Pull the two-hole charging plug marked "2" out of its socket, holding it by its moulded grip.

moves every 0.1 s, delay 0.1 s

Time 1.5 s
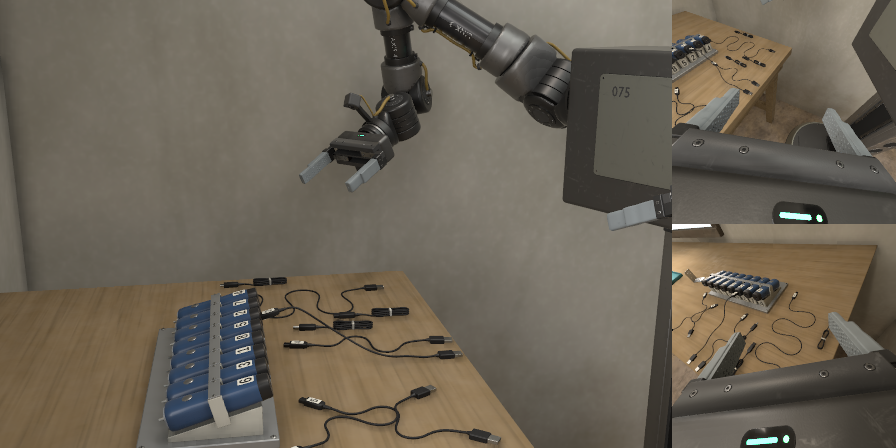C514 R495572589436545438431502572110e526483628 L594561478456541580589510545110e684555410

hold
L498501501502499499500
L495502503504498498495
L490504506508495497500
L485505509512493496496
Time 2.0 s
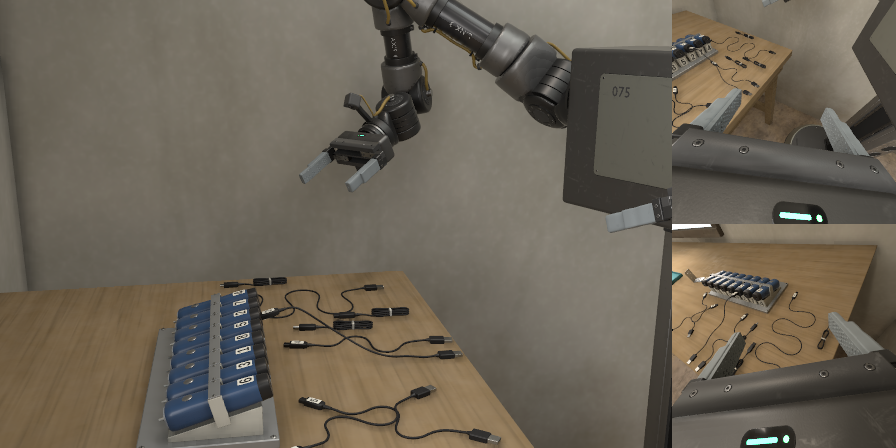C514 R495572589436545438431502572110e526483628 L592562479454538580588506547105e684557411

L480507511516491494500
L477508512517490494496
L475509513517489495500
L474509513517488495495
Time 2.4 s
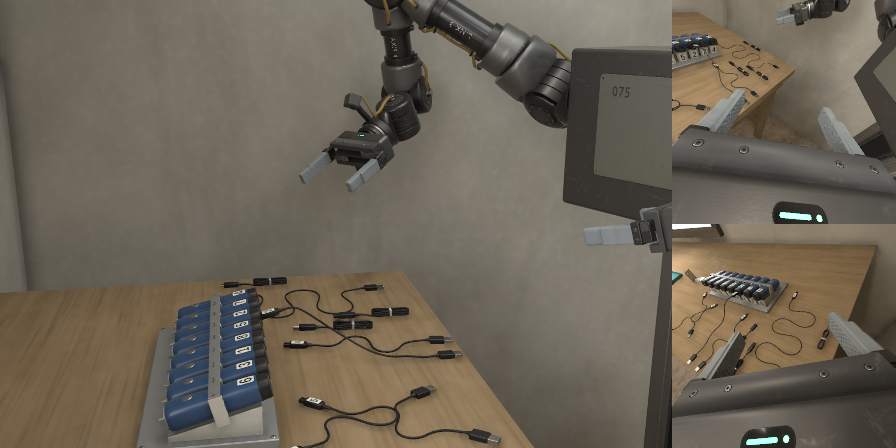C514 R495572589436545438431502572110e526483628 L585565483448526581582490556097e681564412

L472509513517488496500
L470509513516487496494
L468510513515486497500
L465511514515485497493
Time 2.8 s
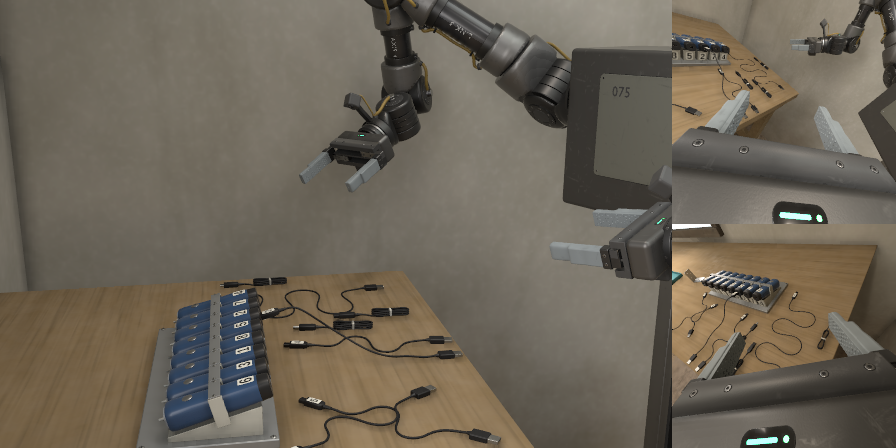C514 R495572589436545438431502572110e526483628 L572569488434510575569470565086e675580418

L462512515514484497500
L459513515513483497492
L454514516510481498500
L449515517508480498491
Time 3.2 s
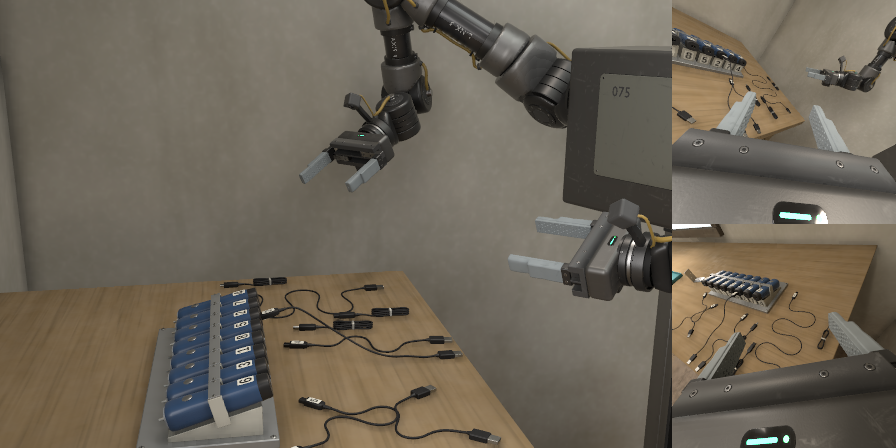C514 R495572589436545438431502572110e526483628 L556574494420501560553455572071e665597429

L446515517504480497500
L444516517500481495492
L444515516495482494500
L444514516492483492494
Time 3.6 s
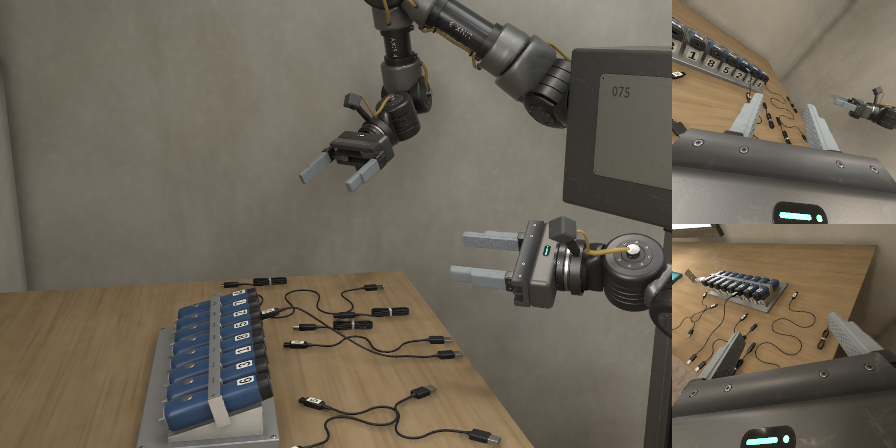C514 R495572589436545438431502572110e526483628 L535580501408505538531452582054e647610447

L446513515489484490500
L449512513488486489494
L453511511487488488500
L457510510486490486500
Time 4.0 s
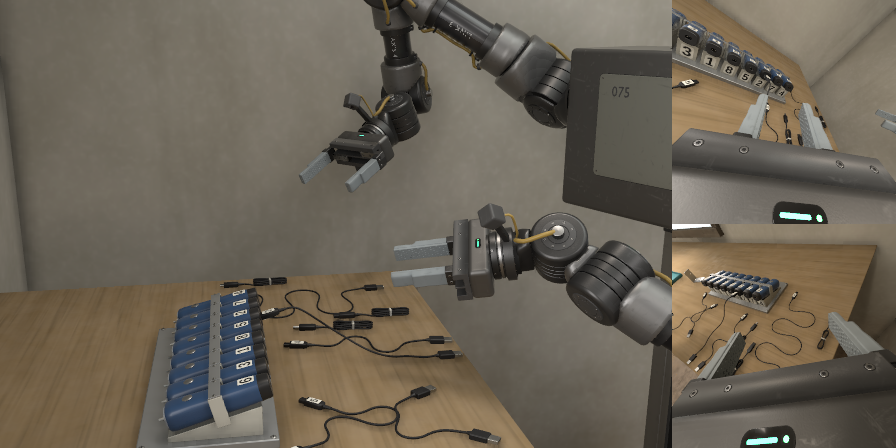C514 R495572589436545438431502572110e526483628 L517584505404519520511460591042e631611459

L461508508485492485500
L463507507486493485500
L465507506487494484500
L468507507487495483497
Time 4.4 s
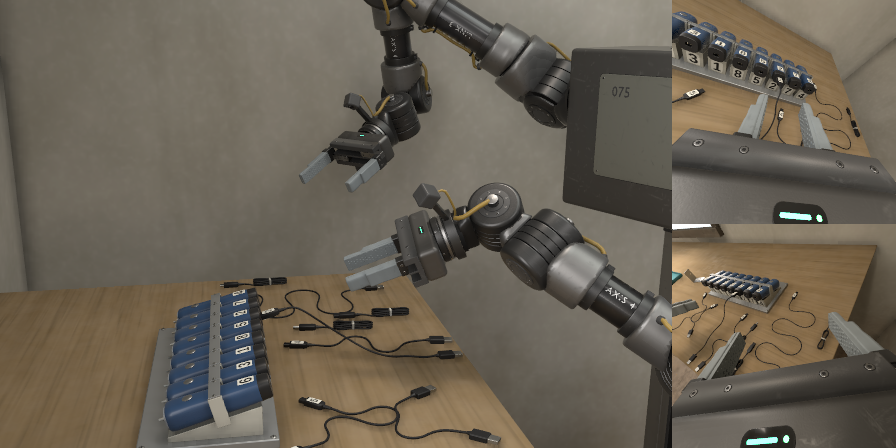C514 R495572589436545438431502572110e526483628 L500588509410543503493479597042e607600470

L471505506488496483500
L474504505489497484500
L479503504491498486500
L485502502493498490500
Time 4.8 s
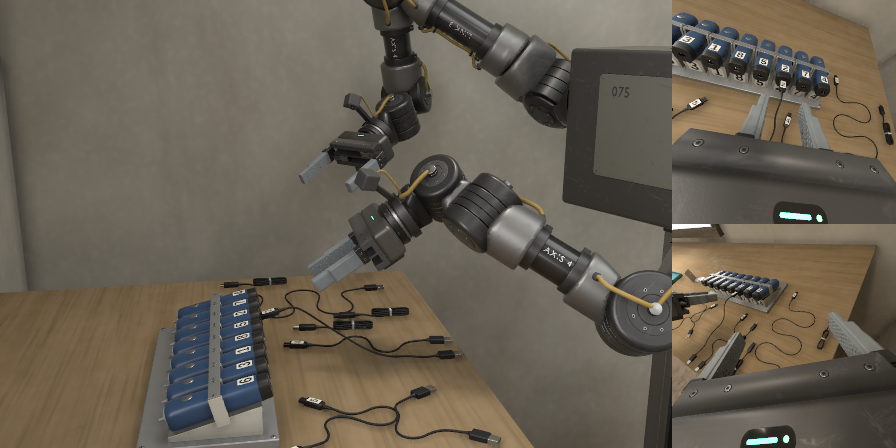C514 R495572589436545438431502572110e526483628 L491590511419559493487494599039e595592479

L492502502496499494500
L497500500
hold
hold
